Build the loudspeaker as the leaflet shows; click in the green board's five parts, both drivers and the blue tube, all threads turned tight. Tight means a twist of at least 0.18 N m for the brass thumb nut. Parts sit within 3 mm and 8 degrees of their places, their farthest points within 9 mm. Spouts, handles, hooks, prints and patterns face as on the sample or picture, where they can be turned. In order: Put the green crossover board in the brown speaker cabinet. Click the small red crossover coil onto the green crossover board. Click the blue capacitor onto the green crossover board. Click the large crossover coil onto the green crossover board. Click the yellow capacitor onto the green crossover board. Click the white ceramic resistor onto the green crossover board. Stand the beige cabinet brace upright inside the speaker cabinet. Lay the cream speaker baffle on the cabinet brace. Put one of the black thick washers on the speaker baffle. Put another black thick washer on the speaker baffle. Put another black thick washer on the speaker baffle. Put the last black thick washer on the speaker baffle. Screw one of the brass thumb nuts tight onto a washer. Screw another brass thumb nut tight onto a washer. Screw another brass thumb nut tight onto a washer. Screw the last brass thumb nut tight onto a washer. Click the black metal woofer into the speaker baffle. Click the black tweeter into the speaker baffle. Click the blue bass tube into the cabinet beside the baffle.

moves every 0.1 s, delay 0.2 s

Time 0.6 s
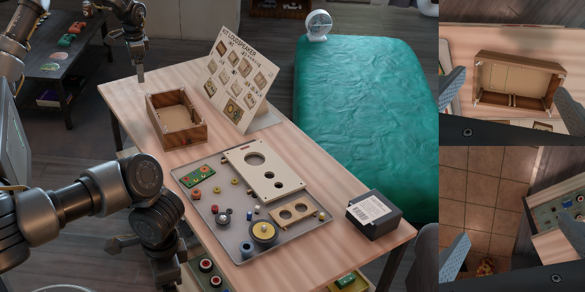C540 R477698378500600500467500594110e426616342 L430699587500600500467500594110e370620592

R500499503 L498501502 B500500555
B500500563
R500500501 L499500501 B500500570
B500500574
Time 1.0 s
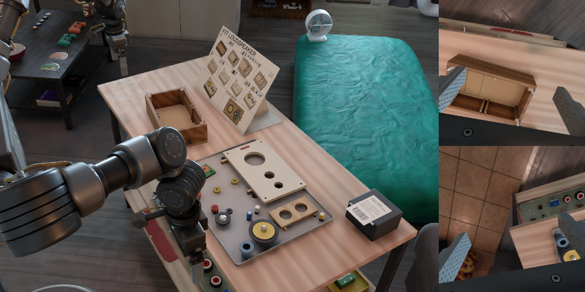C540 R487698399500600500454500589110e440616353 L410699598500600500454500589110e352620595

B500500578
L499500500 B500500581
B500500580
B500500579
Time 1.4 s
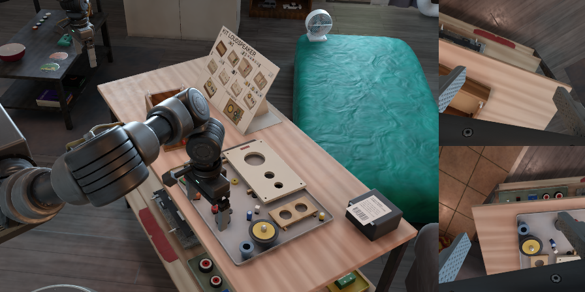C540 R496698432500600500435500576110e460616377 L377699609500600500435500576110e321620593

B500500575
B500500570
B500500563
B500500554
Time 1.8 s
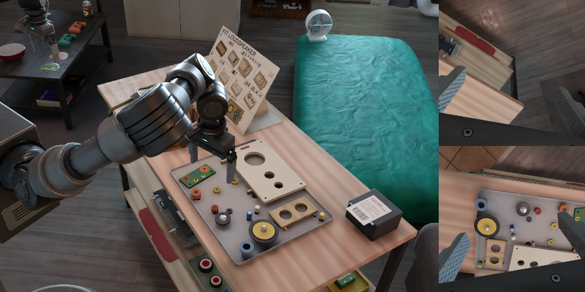C540 R497698468500600500420500560110e474616406 L340699613500600500420500560110e290620585

L501499499 B500500545
B500500535
L502499500 B500500523
R501500498 B500500511
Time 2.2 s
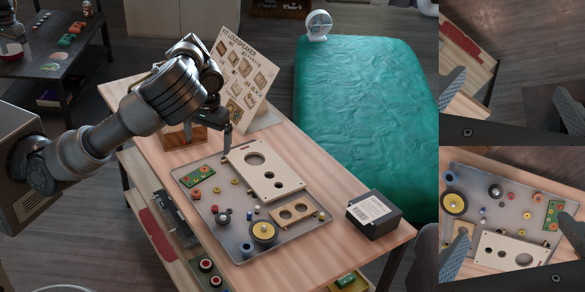C540 R493698491500600500412500547110e481616429 L316699611500600500412500547110e269620574

L502500500 B505500502
R501500498 B515500499
B529500499
L502502504 B542500500
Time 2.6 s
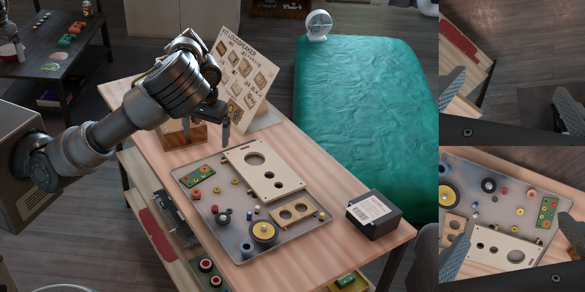C540 R492698496500600500410500544110e482616435 L312699611500600500410500544110e264620571

B553500500
B560500501
B563500501
B562500500
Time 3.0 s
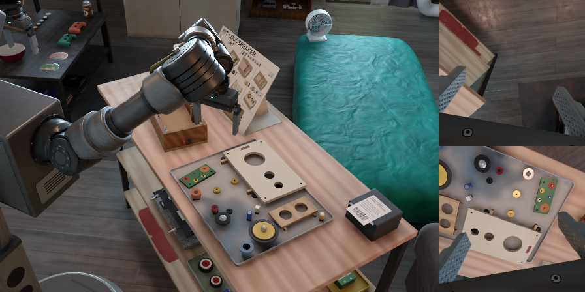C540 R501698513500600500410500544110e489616449 L321699628500600500410500544110e272620586

B558500500
B550500500
B540500500
B528500500
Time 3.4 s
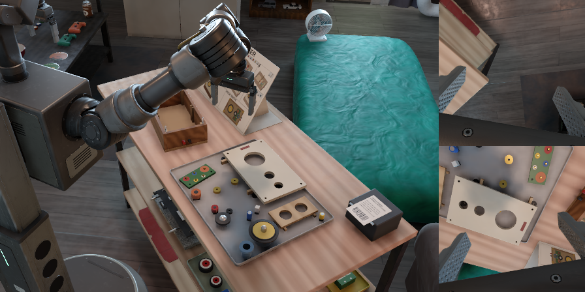C540 R513698537500600500410500544110e501616473 L332699652500600500410500544110e283620609

B514500500
B504500495
B499500483
B499500467
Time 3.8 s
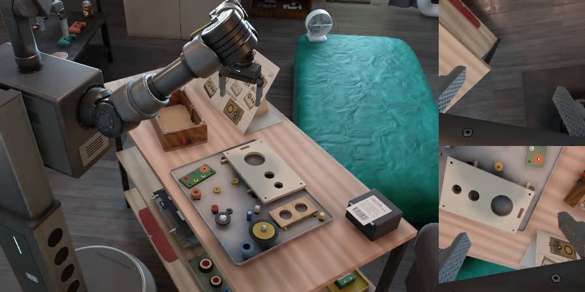C540 R517699546500600500410500544110e506616484 L337700661500600499410500544110e289620621

R502501499 L503500500 B500500452
R503502499 B501500441
B500500433
R500500498 B500500427
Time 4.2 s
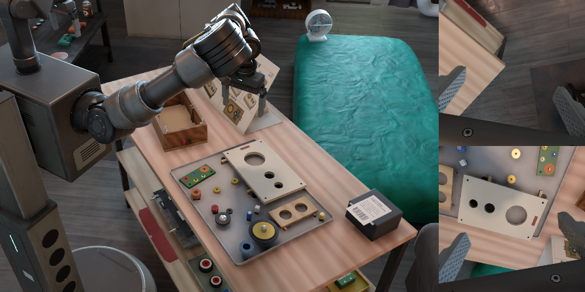C540 R520698529500600500415500553110e504616473 L353699662500600500415500553110e299620627

L499499498 B500500426
B500500429
B500500435
B500500445
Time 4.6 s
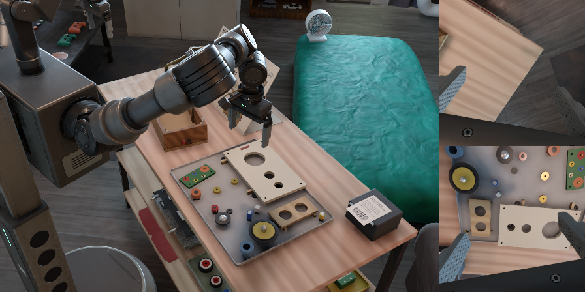C540 R522698496500600500428500570110e494616445 L387699662500600500428500570110e326620639

L499500501 B500500458
R499499501 B500500472
L497500501 B500500488
R500499503
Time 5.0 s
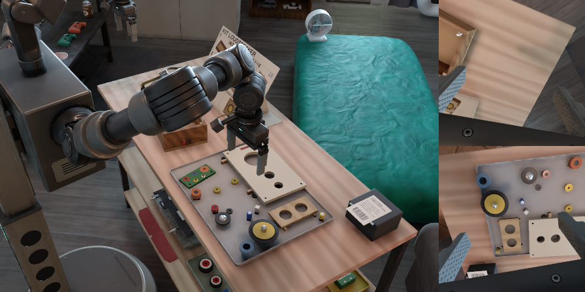C540 R519698472500600500440500580110e482616424 L411699657500600500440500580110e349620644

L498501502
hold
hold
hold
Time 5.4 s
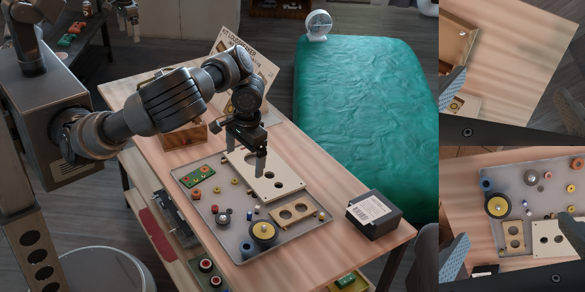C540 R518698472500600500441500581110e481616422 L412699657500600500441500580110e351620644

hold
R499500500
hold
hold
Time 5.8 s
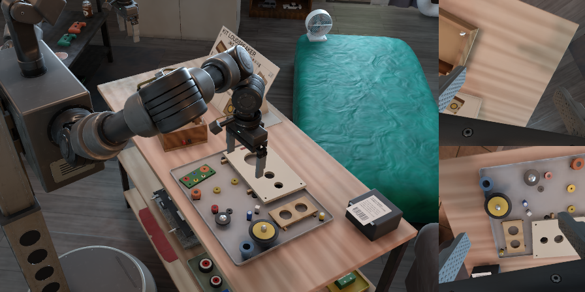C540 R519698471500600500441500580110e481616422 L412699657500600500441500580110e351620644

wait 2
R500500499
R500500497501500500500
R500501494
R500502490502499500500
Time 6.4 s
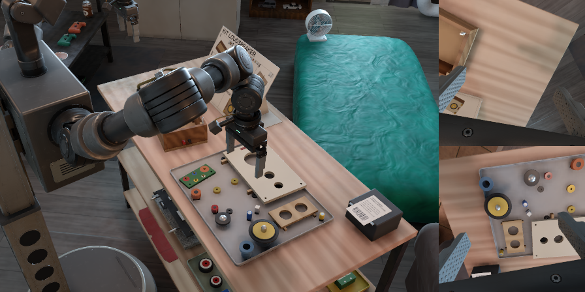C540 R518698471500600500441500580110e481616422 L412699657500600500441500580110e351620644

R501504486503498500500
R501505483505498500500e492510478
R500507481506497500500e491512475
R498509480506496500500e490516472
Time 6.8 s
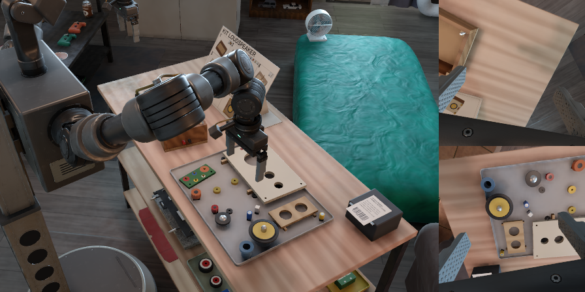C540 R518699469500600502440498580110e480618418 L412699657500600500441500580110e351620644

R497513480507495501500e491522470
R496517481508494501500e491527469
R495521483510493501500e491531468
R493525487511491501500
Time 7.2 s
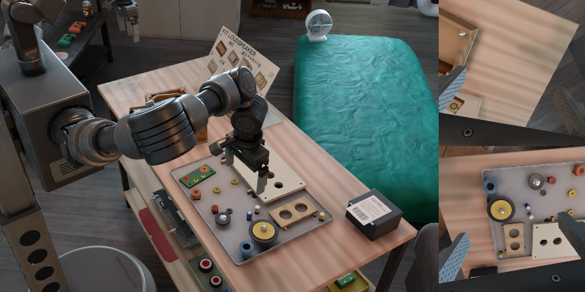C540 R518703460499599511436491576110e477625407 L412699657500600500441500580110e351620644

R491529493512489501500
R490532500512486500500
R489534508513484500500
R488535516514482499500e504551485
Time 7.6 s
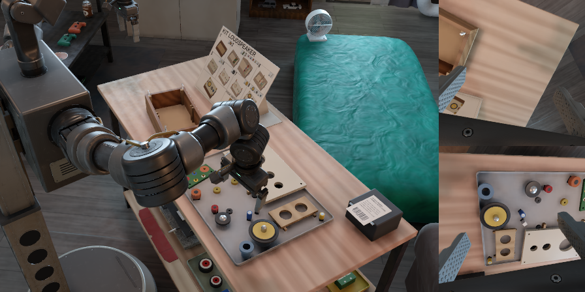C540 R516712455495597526428479566110e474639395 L412699657500600500441500580110e351620644

R487535526515480499500e509554491
R486534535515477497500e515557500
R484532543515474496500e520555507
R482528551515472495500e523553515
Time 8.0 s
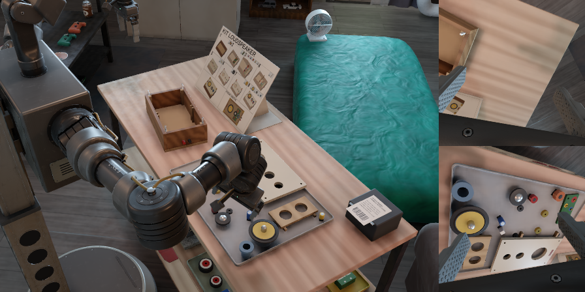C540 R511725461487590541415469542110e476658388 L412699657500600500441500580110e351620644

R480523557515470493500e527548522
R478518563516467491500e532543531
R477512565515466490500e535533539
R475507564514465488500e536526545
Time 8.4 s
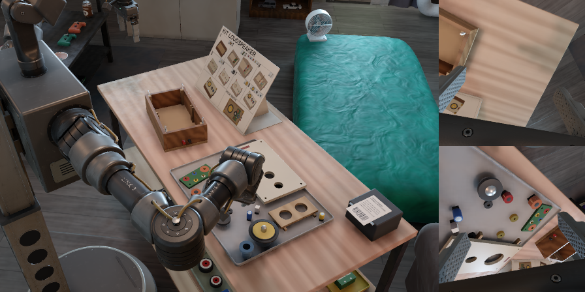C540 R504737479475581552405470501110e484679393 L412699657500600500441500580110e351620644

R473503563513463486500e536517550
R472500559512463485500e535508554
R471497554511462484500e533498556
R472495548510462483500e531489559
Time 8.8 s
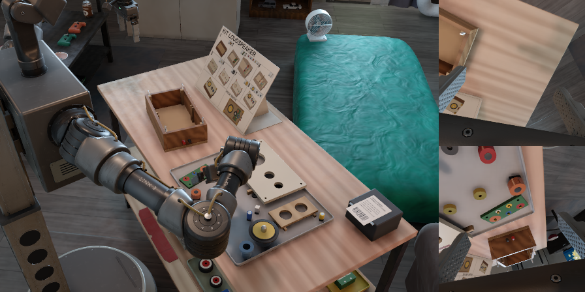C540 R495741501463576553411486457110e498691411 L412699657500600500441500580110e351620644

R474495542508463482500e527481559
R477494535506464481500e523474559
R481495528505465480500e518467555
R485495522503466480500e514463553
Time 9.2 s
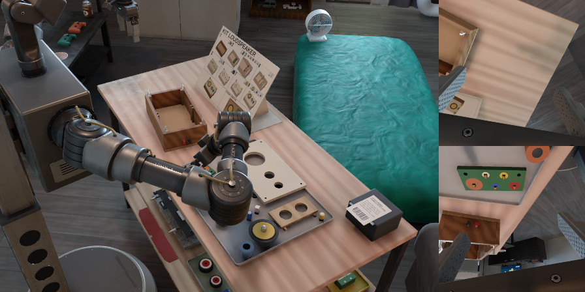C540 R484740521454578542444511418110e509687434 L412699657500600500441500580110e351620644

R489495517502467481500e508461550
R494495512500470481500e502458548
R498496508499472482500e498457543
R502496505498474482500e495457538
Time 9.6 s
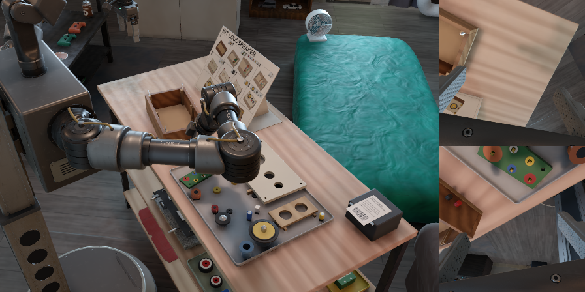C540 R476738533461589525498526404110e514674455 L412699657500600500441500580110e351620644

R505495502497477484500e492460534
R508494500496479485500e491463529
R509493499496482486500e489465526
R510494498496484487500e489469521
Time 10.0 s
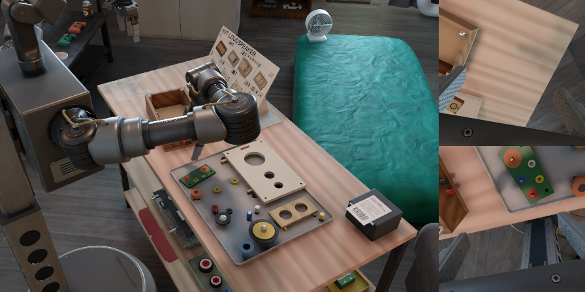C540 R476736535477597512538520410110e513657470 L412699657500600500441500580110e351620644

R510494498496487489500e490474517
R509495497497489491500e490478514
R508495498497492493500e492482510
R505496498498494495500e493487508
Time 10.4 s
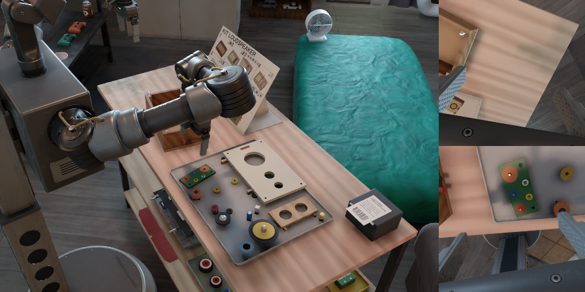C540 R480734535492600503560507420110e508645479 L412699657500600500441500580110e351620644

R503497499499497497500e496492504
hold
hold
hold
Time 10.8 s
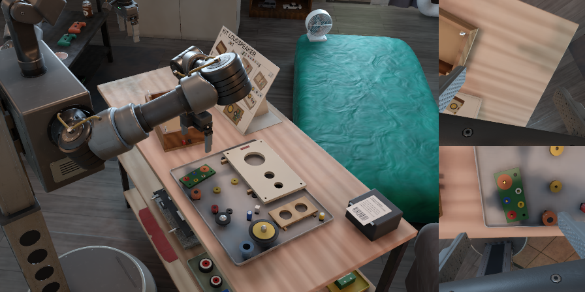C540 R482732534499600500567501426110e506640482 L412699657500600500441500580110e351620644

R500510500500500500461
R500523500
R501540500
R501552500
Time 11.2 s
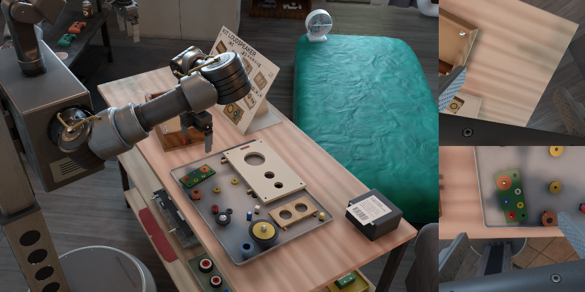C540 R483732534500600500567500426110e506640482 L412699657500600500441500580110e351620644

R501559499
R500557499e506540513
R499545500500500500500e504531510
R499530500
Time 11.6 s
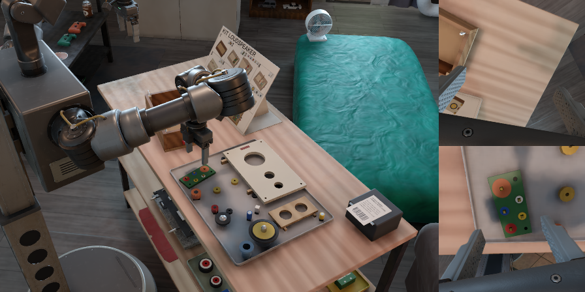C540 R483748534500600500567500426071e509654486 L412699657500600500441500580110e351620644

R500515500
hold
R500500500
hold
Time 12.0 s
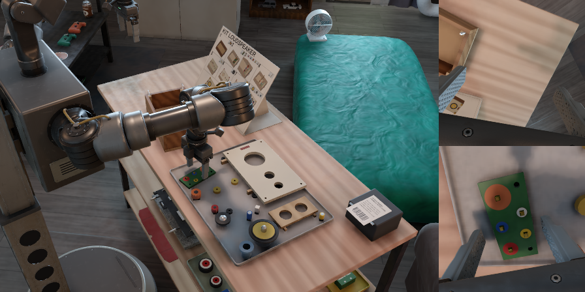C540 R483765534500600500567500426071e510664490 L412699657500600500441500580110e351620644

hold
hold
R500505500
R500511500
R500514500
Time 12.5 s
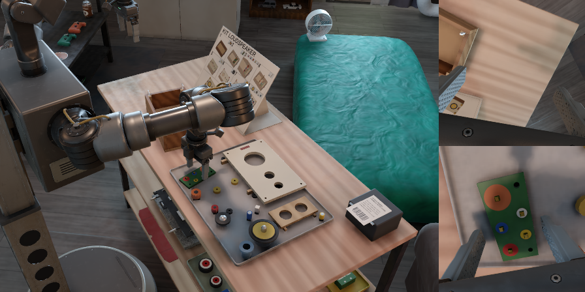C540 R483765534500600500567500426071e510664490 L412699657500600500441500580110e351620644

R500513500
hold
R500503500
hold
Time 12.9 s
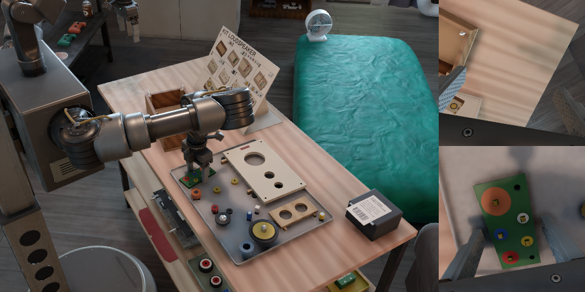C540 R483770534500600500567500426071e510668490 L412699657500600500441500580110e351620644

R500500500500500500460
R500500500500500500460
R500500500500500500460
R500500500500500500460
R500500500500500500460
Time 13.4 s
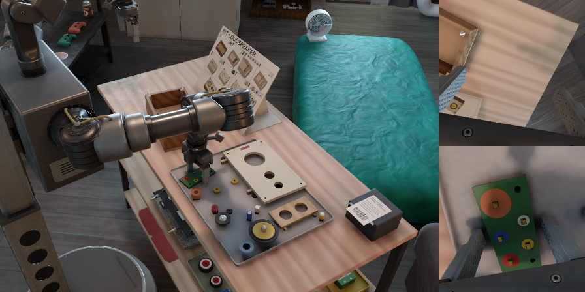C540 R483770534500600500567500426067e510669490 L412699657500600500441500580110e351620644

R499500500500500500490
R499496500500500500490
R500489500500500500490
R501483500
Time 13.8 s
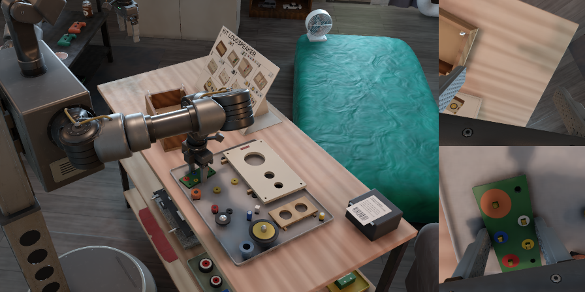C540 R483770534500600500567500426054e510669491 L412699657500600500441500580110e351620644

R500482500
R499486500
R500492499
hold
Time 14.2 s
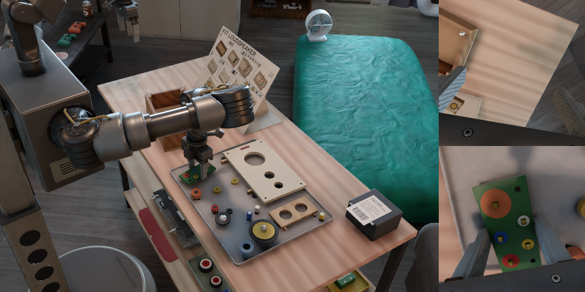C540 R483765534500600500567500426054e510665490 L412699657500600500441500580110e351620644

hold
R500500500
R499499501
R497493508500501500500
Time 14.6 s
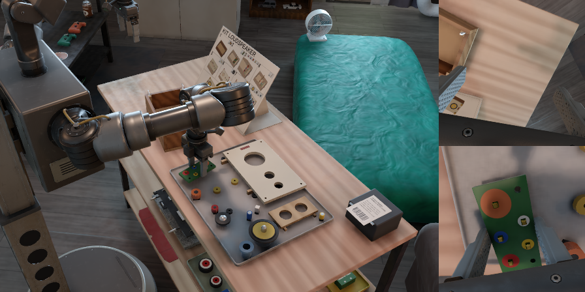C540 R483763534500600500567500426054e510663489 L412699657500600500441500580110e351620644

R495484516500502500500
R491473528500505500500
R488464538500507500500e484472530
R485459546500508500500
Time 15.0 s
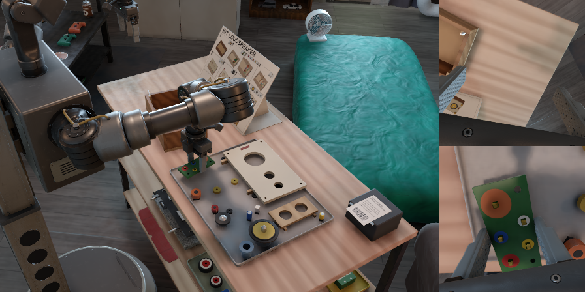C540 R482760538500600500566500425054e509662491 L412699657500600500441500580110e351620644

R484459550500508500500
R483465554500509500500
R482473558500510500500
R481483561500511500500
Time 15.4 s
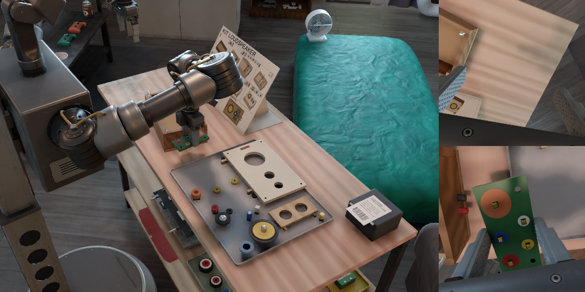C540 R476746553500600500558500419054e502651504 L412699657500600500441500580110e351620644

R480492563500511500500
R481504560500510500500
R483512553501509499500
R489518536501506499500
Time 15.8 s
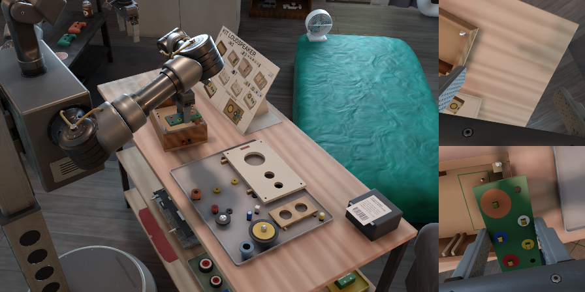C540 R468738579499600499544500410054e489649522 L412699657500600500441500580110e351620644

R494519519
R499514506501501500500
R501506501
hold
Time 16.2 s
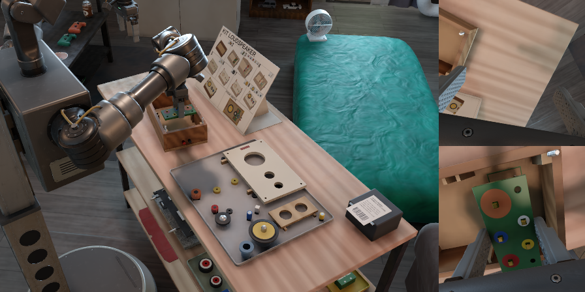C540 R463745592500600499538499408054e477655535 L411699657500600500441500580110e351620644

hold
hold
R500511499e499504502
R501522499
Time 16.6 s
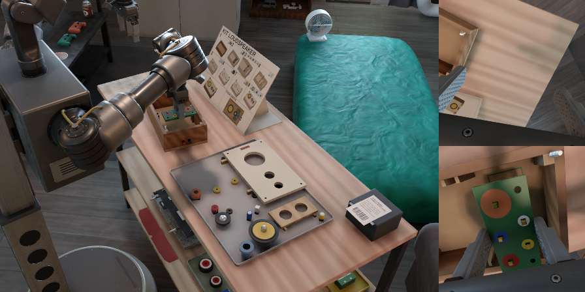C540 R463746592500600500538500407054e478656536 L412699657500600500441500580110e351620644

R501533499
R501536500
R500536500
R500531500
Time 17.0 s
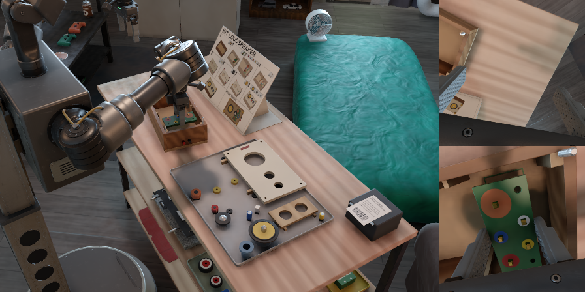C540 R463755592500600500538500407054e478660537 L412699657500600500441500580110e351620644

R500523500
R500516499
R500511500
R500509500
